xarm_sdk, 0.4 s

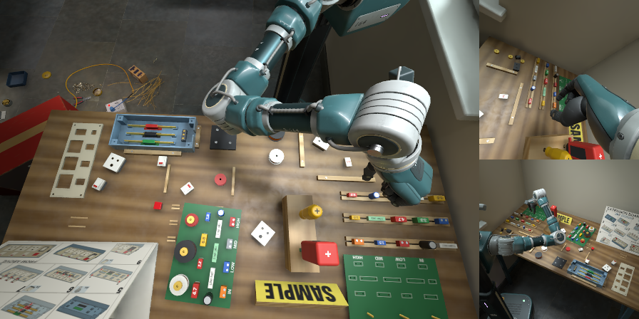R 500 -235 239, 0 0 -100, 70 71 0, 12, tips 15 27 125, 15 66 126, 6 43 74, -10 40 66, -21 39 60. Base. Camera 492 -534 667, -30 13 -95, 37 93 1
arm.set_servo_cartesian([500.2, -234.7, 239.2, 180.0, 0.1, 135.6])
arm.set_gripper_position(109)
arm.move_thumb(15.1, 27.4, 124.7)
arm.move_index(15.0, 66.3, 125.8)
arm.move_middle(6.3, 43.3, 74.2)
arm.move_ring(-9.6, 39.9, 66.4)
arm.move_little(-21.3, 39.1, 59.6)
base.move(0.0, 0.0, 0.0)

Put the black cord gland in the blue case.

arm.set_servo_cartesian([496.6, -118.5, 238.6, 179.4, -0.2, 154.1])
arm.set_gripper_position(108)
arm.move_thumb(15.3, 27.3, 124.7)
arm.move_index(14.7, 66.3, 125.8)
arm.move_middle(6.3, 43.3, 74.3)
arm.move_ring(-9.8, 39.9, 66.7)
arm.move_little(-21.5, 38.5, 59.2)
